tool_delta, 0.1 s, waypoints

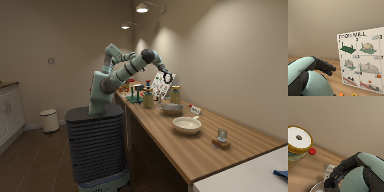R 197 176 1139, -2 100 -1, 97 1 -24, 19, tips 13 24 104, 18 54 105, 3 56 105. L -20 109 1587, 33 94 -11, -35 0 -94, 81, tips 13 10 103, 18 -89 104, 3 -90 105. Base. Camera 1210, -1 25 97, 100 2 0

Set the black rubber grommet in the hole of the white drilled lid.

R563539501499500481486t500509498i499495499m500497499 L499500500499499501500t500500500i500500500m500500500 B500500500
